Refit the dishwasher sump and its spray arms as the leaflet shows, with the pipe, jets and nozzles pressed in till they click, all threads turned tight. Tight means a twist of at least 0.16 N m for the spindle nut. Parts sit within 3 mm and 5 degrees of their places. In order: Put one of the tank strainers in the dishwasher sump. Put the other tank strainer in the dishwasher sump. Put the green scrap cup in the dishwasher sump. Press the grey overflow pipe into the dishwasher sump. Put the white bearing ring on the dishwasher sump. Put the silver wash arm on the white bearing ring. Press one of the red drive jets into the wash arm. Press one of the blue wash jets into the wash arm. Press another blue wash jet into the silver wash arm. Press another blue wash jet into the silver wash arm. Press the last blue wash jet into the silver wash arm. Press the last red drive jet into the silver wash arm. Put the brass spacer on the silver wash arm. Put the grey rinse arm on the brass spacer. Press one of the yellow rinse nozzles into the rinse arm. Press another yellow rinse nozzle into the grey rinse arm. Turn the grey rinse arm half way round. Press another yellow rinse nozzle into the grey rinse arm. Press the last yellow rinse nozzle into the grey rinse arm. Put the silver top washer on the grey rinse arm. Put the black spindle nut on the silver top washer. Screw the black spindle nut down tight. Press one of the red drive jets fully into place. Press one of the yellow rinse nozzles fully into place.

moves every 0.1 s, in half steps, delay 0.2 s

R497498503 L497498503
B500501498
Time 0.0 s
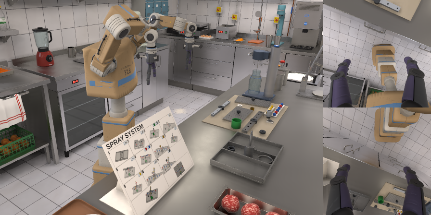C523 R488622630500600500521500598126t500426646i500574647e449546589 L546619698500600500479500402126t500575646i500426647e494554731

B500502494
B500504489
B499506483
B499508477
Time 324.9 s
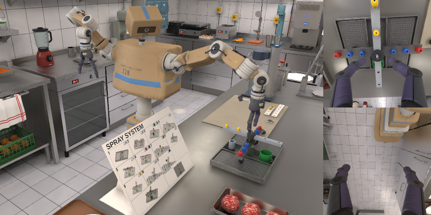C523 R393622650500600500583500443126t500426646i500574647e370546702 L608651541500600500558500581054t500535646i500465647e573573589

L500512504
L500526504500498500500
L500532504
L500530504
L500526504
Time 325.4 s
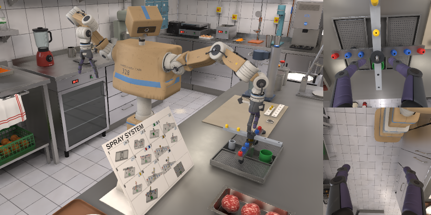C523 R393621651500600500583500443126t500426646i500574647e370546702 L609655541500600500558500582054t500535646i500465647e574575589

L498520504
L498510504
hold
hold
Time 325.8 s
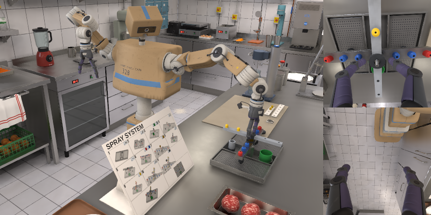C523 R393621651500600500583500444126t500426646i500574647e370546702 L609660541500600500558500582054t500535646i500465647e576578589

hold
Lt500495500i500505500
hold
Lt500495500i500505500
Lt500495500i500505500
Lt500495500i500505500
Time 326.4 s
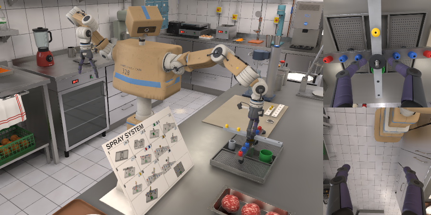C523 R393621651500600500583500444126t500426646i500574647e370546702 L609661541500600500558500582048t500532646i500468647e576578589

Lt500495500i500505500
Lt500495500i500505500
Lt500498499i500503499
Lt500495499i500508498
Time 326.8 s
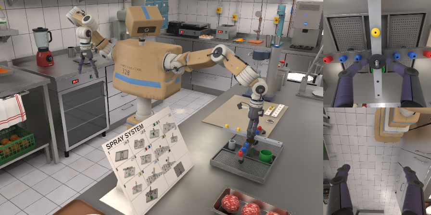C523 R393621651500600500583500444126t500426646i500574647e370546702 L609661541500600500558500582037t500527646i500473647e576578589

Lt500494498i500511497
Li500510497
Lt500493498i500511497
hold
hold
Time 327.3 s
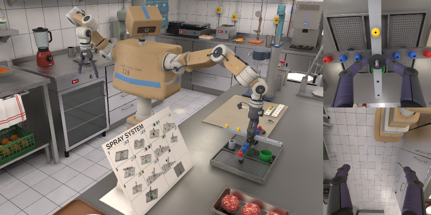C523 R393621651500600500583500444126t500426646i500574647e370546702 L609661541500600500558500582036t500526646i500474647e576578589

hold
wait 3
L498496504498524499500
L498496504498566499500
L500496504500596500500
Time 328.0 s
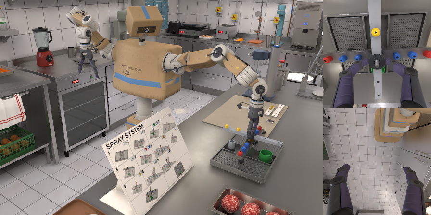C523 R393621651500600500583500444126t500426646i500574647e370546702 L609661541500600500559500581036t500526646i500474646e576578589

L500496504500604500500
L498496504500606500500
L498496504497608501500
L498496504498606499500
